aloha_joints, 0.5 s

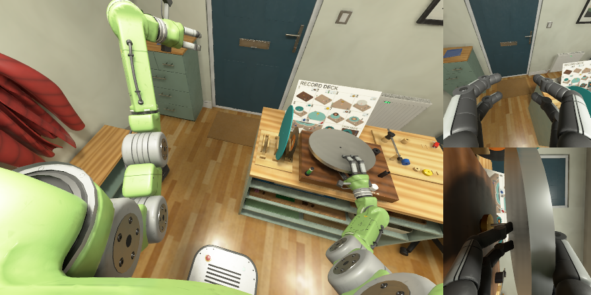R joints 42 28 -7 48 126 -71 -96, 659 -438 142, 97 25 5, -5 -1 100, 8, tips 18 -11 143, 18 13 146, -18 13 146, -18 -11 144. L joints 20 23 67 53 61 -103 103, 723 299 549, 87 -20 -45, -22 -97 0, 52, tips 18 34 146, 18 -34 147, -18 -35 147, -18 35 147. Torso joints 834. Base. Head 15 54. Camera 108 17 811, 57 15 -81, 26 -97 0
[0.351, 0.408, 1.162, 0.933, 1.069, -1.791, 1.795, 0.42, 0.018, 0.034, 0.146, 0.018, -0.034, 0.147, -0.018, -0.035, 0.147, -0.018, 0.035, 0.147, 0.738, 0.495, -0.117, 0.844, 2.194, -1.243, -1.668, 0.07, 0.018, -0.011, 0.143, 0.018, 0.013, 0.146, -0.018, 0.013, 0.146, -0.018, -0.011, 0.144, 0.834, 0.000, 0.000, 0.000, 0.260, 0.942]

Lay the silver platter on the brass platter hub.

[0.353, 0.404, 1.164, 0.935, 1.071, -1.792, 1.796, 0.42, 0.018, 0.035, 0.146, 0.018, -0.034, 0.147, -0.018, -0.034, 0.147, -0.018, 0.035, 0.147, 0.736, 0.565, -0.161, 0.722, 2.289, -1.290, -1.769, 0.00, 0.018, 0.029, 0.114, 0.018, -0.042, 0.084, -0.018, -0.042, 0.088, -0.018, 0.041, 0.100, 0.834, 0.000, 0.000, 0.000, 0.259, 0.942]
